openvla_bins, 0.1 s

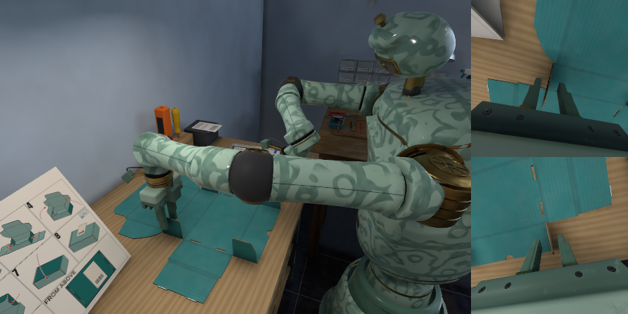R 115 109 861, -28 77 58, 39 -46 80, 31. L -179 167 759, 5 88 47, 39 -45 81, 31. Base. Camera 576, -1 -87 -49

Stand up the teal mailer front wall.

128 131 129 129 128 128 72 128 130 129 128 128 128 73 128 128 128
